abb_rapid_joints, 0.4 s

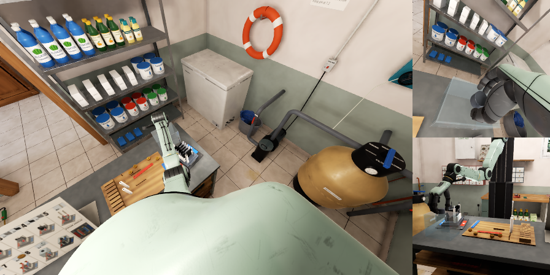R joints 20 32 70 -3 -65 4, 752 -238 164, 0 0 -100, 91 -42 0, 53, tips 20 20 149, 31 92 150, 8 92 150, -13 48 78. Torso joints 831. Base. Camera 84 -49 940, 43 -39 -82, -67 -74 0
MoveAbsJ [20.4,31.9,70.0,-2.7,-64.9,4.5], vmax, fine, tool0;
g_MoveTo 52.7;
Set_thumb [19.6,19.9,148.6];
Set_index [31.0,91.6,150.1];
Set_middle [8.2,91.7,149.8];
Set_ring [-13.3,48.1,78.1];
Set_torso [830.6];
Set_base [0.0,0.0,0.0];

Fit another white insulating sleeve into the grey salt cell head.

MoveAbsJ [20.3,32.0,73.5,-2.7,-68.5,4.4], vmax, fine, tool0;
g_MoveTo 44.6;
Set_thumb [19.6,25.9,148.6];
Set_index [31.0,86.1,150.1];
Set_middle [8.2,86.8,149.8];
Set_ring [-13.3,48.2,79.5];
